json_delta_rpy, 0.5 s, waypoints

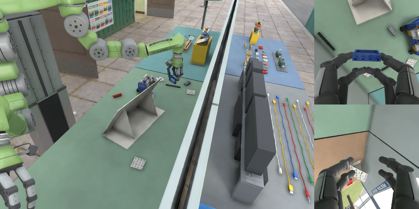R 566 -497 396, 63 -39 -67, 77 29 56, 59, tips 18 -38 147, 18 37 146, -18 38 146, -18 -38 147. L 505 577 216, -1 0 -100, -91 42 1, 56, tips 18 36 146, 18 -36 146, -18 -5 139, -18 5 139. Base. Camera 940 -526 880, -36 71 -61, 87 48 5

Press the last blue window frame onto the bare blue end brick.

{"right": {"position": {"x": -0.3, "y": 0.7, "z": 0.4}, "thumb": {"thumb_x": 0.0, "thumb_y": 0.1, "thumb_z": -0.7}, "index": {"index_x": 0.0, "index_y": 0.3, "index_z": 0.0}, "middle": {"middle_x": 0.0, "middle_y": 0.3, "middle_z": 0.0}, "ring": {"ring_x": 0.0, "ring_y": 0.1, "ring_z": 0.1}}, "left": {"position": {"x": -0.1, "y": 0.6, "z": -0.2}, "grip": 0.33, "thumb": {"thumb_x": 0.9, "thumb_y": -39.9, "thumb_z": -14.9}, "index": {"index_x": -2.0, "index_y": 54.0, "index_z": -25.0}, "middle": {"middle_x": 0.0, "middle_y": 20.6, "middle_z": -13.0}, "ring": {"ring_x": 0.0, "ring_y": -20.2, "ring_z": -12.5}}, "base": {"forward": -63.5, "left": 129.4, "turn_left": 4.2}}
